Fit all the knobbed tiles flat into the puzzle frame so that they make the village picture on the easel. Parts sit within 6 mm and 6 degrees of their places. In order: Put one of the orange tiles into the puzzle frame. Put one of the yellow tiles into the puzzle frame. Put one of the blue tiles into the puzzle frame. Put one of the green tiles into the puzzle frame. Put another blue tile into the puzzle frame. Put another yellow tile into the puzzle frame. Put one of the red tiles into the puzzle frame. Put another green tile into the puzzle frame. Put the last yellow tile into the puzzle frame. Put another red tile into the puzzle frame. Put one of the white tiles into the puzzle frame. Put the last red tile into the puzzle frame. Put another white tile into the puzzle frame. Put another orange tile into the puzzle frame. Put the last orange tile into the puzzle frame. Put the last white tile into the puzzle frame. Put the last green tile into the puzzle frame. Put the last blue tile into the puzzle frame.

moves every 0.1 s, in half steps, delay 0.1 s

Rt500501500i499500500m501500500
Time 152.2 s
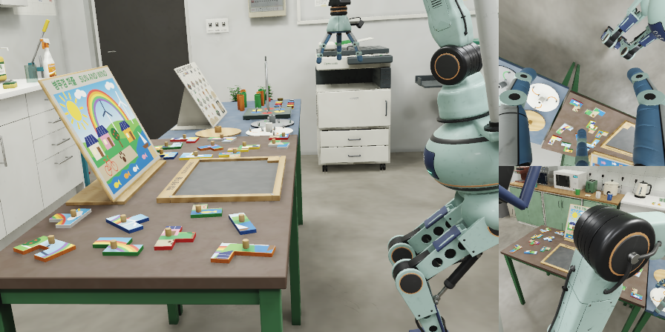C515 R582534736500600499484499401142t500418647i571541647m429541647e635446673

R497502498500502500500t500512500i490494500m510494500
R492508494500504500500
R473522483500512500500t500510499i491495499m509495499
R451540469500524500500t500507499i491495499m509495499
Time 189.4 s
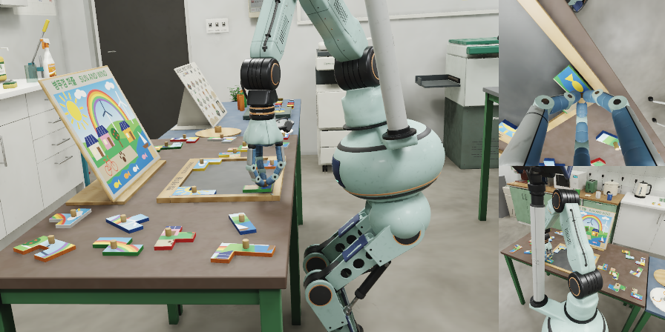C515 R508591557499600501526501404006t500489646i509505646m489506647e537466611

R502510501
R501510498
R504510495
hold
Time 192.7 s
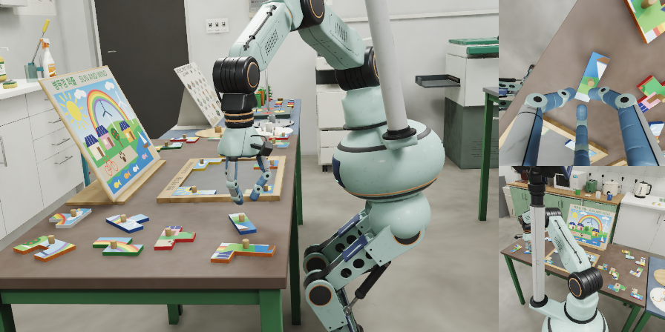C515 R496587514500600501400500496023t500480647i517510646m483510647e534492587

R495514484497524500500
R496514495499510502500
R498510499
R500506500500500500500
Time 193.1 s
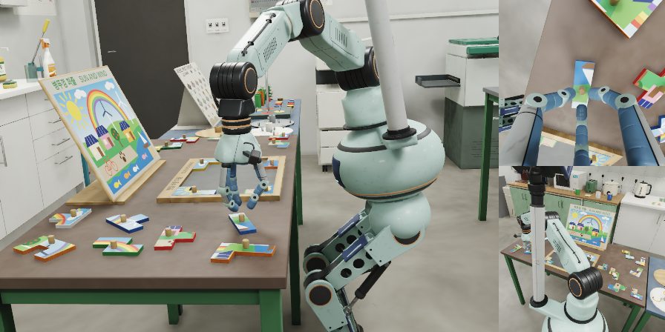C515 R495589511500600500401500514023t500480647i517510646m483510647e533498584

hold
hold
R501504498
R501508498
R500516497
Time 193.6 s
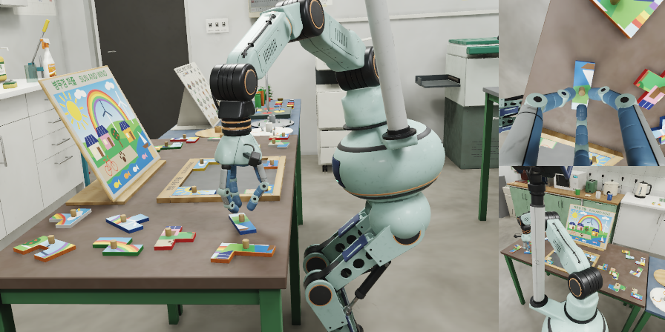C515 R495590511500600500401500514023t500480647i517510646m483510647e533498583

R498520499
R500518500
R500514500
R500508500
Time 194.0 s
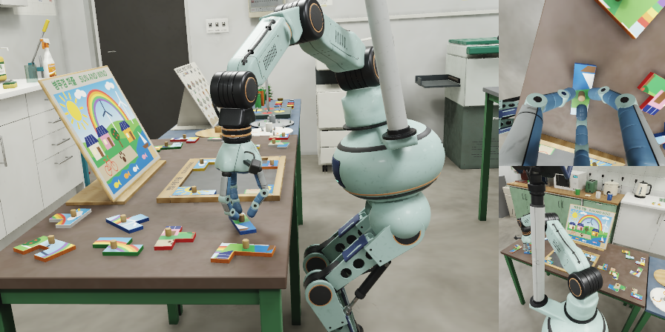C515 R495594511500600500401500514023t500480647i517510646m483510647e533500583

hold
hold
Rt500505500i497498501m505497500
hold
Rt500505500i496498500m505497500
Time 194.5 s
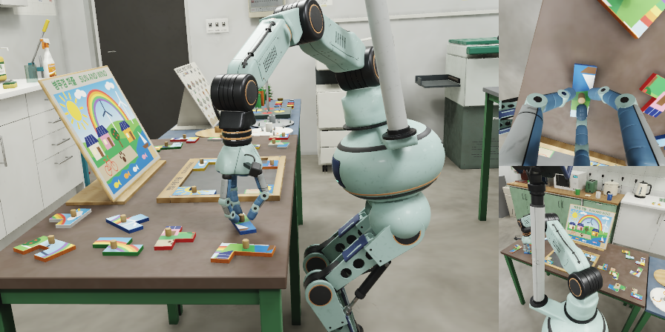C515 R495595511500600500401500514022t500481647i516510646m484509647e533501582

Rt500505500i495497500m505497500
Rt500505500i495497500m505497500
Rt500505500i495497500m506497500
Rt500503498i496497497m505497497
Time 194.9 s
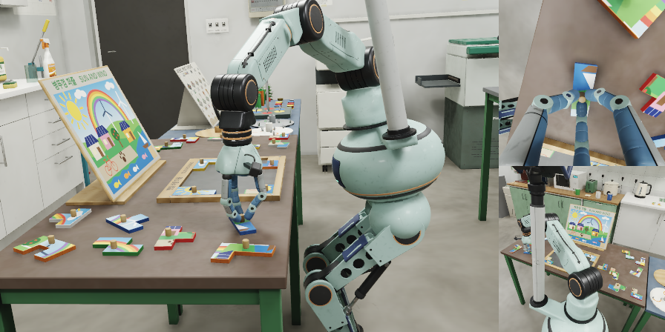C515 R495595511500600500401500514010t500488647i512507647m489506648e533501582

Rt500509495i489493493m513493492
Rt500514491i482489487m519489486
Rt500516491i479489486m521488485
R500498500
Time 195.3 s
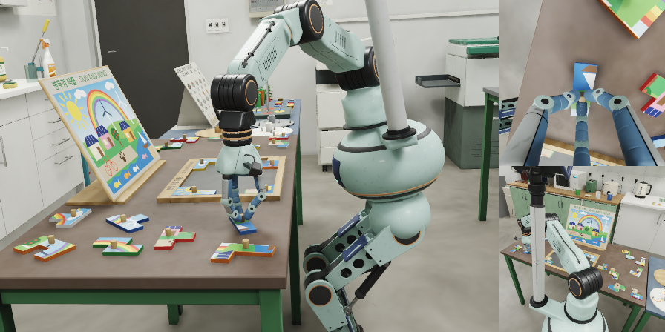C515 R495595511500600500401500514007t500489646i511506647m491505647e533501582

R500492500t500510495i486492491m514492491
R500484500
R500466500
R500452503500498500500
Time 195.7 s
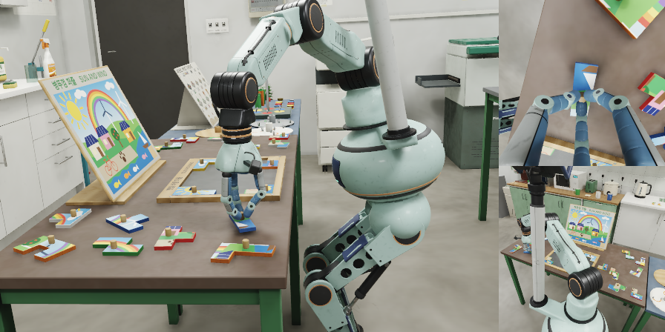C515 R495593511500600500401500514007t500489646i511506646m491505647e533500583

R500456520500494500500
R501468543500488500500
R502482573500478500500
R503494601500470500500t500511494i485491491m515492490
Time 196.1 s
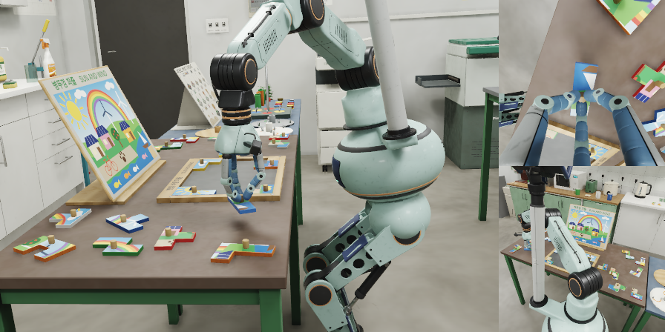C515 R495585515500600500400500509007t500489646i511506646m491505647e534491587

R504498617501468498500
R504498621503468500500t500513493i483490489m517491488
R502500623503466500500t500514492i481489488m519489487
R501500624501466498500t500515492i480489487m520489487
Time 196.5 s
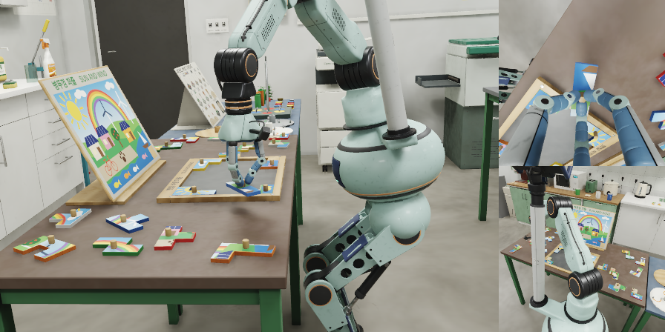C515 R496584536500600499401500488006t500489646i511506646m491505646e534474603

R503500626500466500500
R504500624502466501500
R503500626503466500500
R502500623503468500500
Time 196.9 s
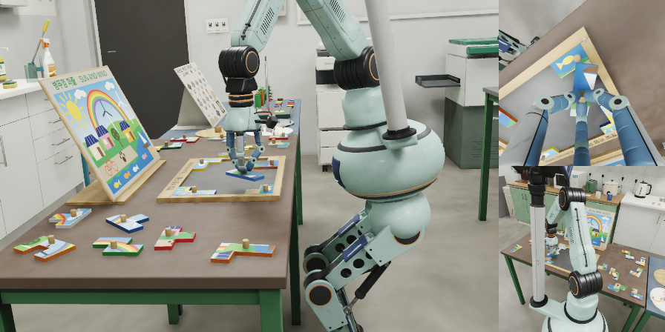C515 R496584567499600499409499460006t500489646i510506646m491505646e536463620

R502500623503468500500
R503498626503466500500
R503498626503466500500
R501500624503466500500
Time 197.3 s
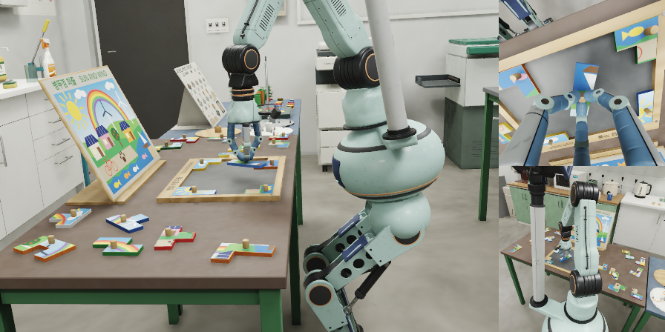C515 R497584591500600499420499441006t500489646i510506646m491505646e539456634

R501500624503466500500
R502500623502468501500
R502500613502470501500
R500502592504474501500
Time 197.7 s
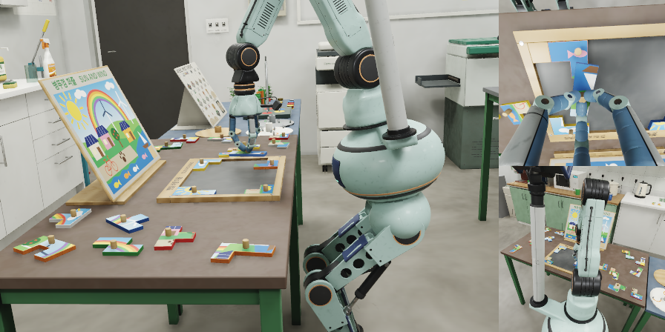C515 R498584622500600498440499420006t500489646i510506646m491505646e545451646

R499516559504482501500
R499528529503490500500
R497530510t500512493i483490489m517491489
R498524503t500510495i486491492m515493492
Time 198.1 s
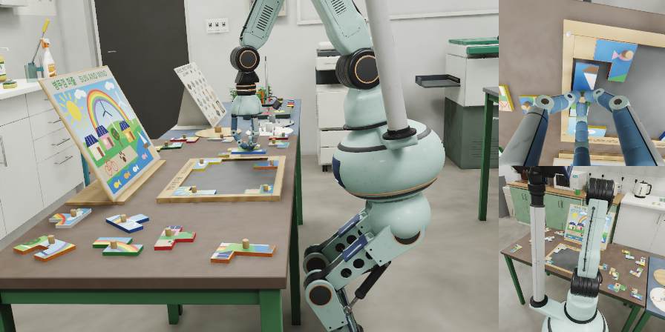C515 R498586636500600499452499412006t500489646i510506646m491505646e544451650

R500514500
Rm515492491
hold
hold
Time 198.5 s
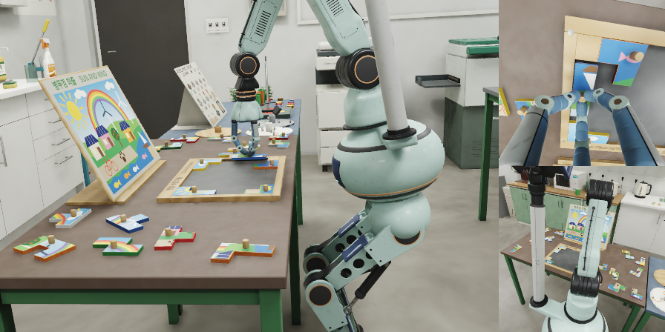C515 R498590637500600500453500412007t500489646i511506647m491505647e541453649

R496502499497500500500
R496506499496498499500
R497508500
R500510500498500499500
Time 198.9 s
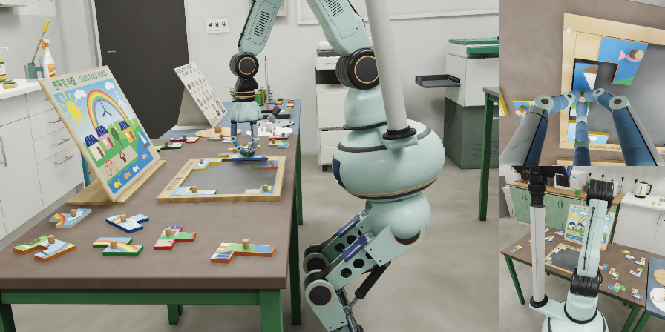C515 R498591636500600498453498412007t500489646i511506647m491505647e540453649

R504512501
R506510505
hold
hold
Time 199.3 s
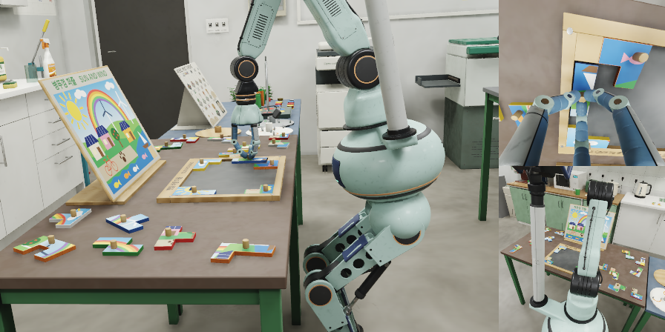C515 R498593637501600497453498412007t500489646i511506647m491505647e538454649

hold
Rt500505498i492496496m508496496
Rt500501500i499500500m501500500
Rt500498500i502501500m498501500
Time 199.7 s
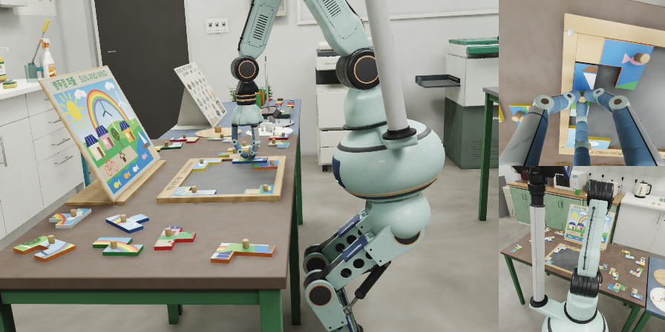C515 R498593637501600497453498412007t500488647i511506647m490505647e538454649

Rt500496500i503502500m497502500
R500502500t500493499i506503499m493504499
Rt500494500
Ri503501500m496503500
